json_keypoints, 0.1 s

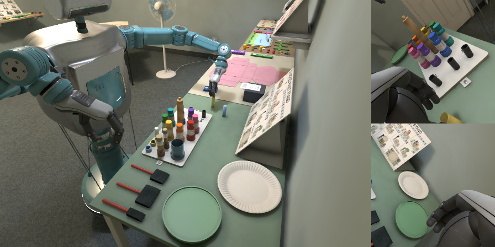R 488 -333 1073, 0 0 -100, 92 39 0, 36, tips 15 21 124, 22 72 125, 4 72 125. L 526 382 857, 0 0 -100, -6 100 0, 34, tips 15 -22 124, 21 -71 125, 4 -71 125. Base. Camera 854 -592 1419, -37 71 -61, 89 45 -1
{"right": {"points": [488.1, -332.8, 1193.3, 462.3, -343.4, 1073.3, 513.7, -321.7, 1073.3], "thumb": [15.3, 21.3, 124.5], "index": [21.5, 72.1, 125.2], "middle": [4.1, 72.1, 125.2]}, "left": {"points": [526.0, 382.2, 976.7, 524.1, 408.8, 856.7, 527.1, 355.1, 856.8], "thumb": [14.8, -22.3, 124.5], "index": [21.2, -70.9, 125.3], "middle": [3.8, -71.5, 125.2]}, "base": [0.0, 0.0, 0.000]}

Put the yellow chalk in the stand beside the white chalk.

{"right": {"points": [488.2, -332.9, 1193.2, 462.1, -343.5, 1073.2, 514.1, -321.7, 1073.3], "thumb": [15.4, 20.8, 124.5], "middle": [4.2, 71.3, 125.2]}, "left": {"points": [527.0, 381.8, 970.7, 525.2, 406.3, 850.7, 528.0, 357.0, 850.7], "thumb": [14.8, -26.3, 124.5], "index": [21.2, -68.9, 125.3], "middle": [3.8, -68.5, 125.2]}, "base": [0.3, 0.0, 0.000]}
